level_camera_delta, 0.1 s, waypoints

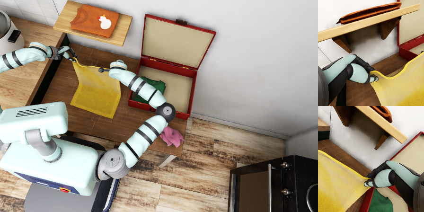R -106 1002 616, -19 98 4, 24 0 97, 0, tips 13 34 106, 19 45 106, 2 40 106. L -337 1001 671, 49 86 -12, -23 0 -97, 0, tips 13 -32 105, 19 -45 106, 3 -42 105. Base. Camera 2036, 11 92 38, 99 -12 0

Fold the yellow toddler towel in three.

R507523525501499506500t504536481i496476488m503489493 L506524525500500500500t504465481i496524488m501509494 B500500500
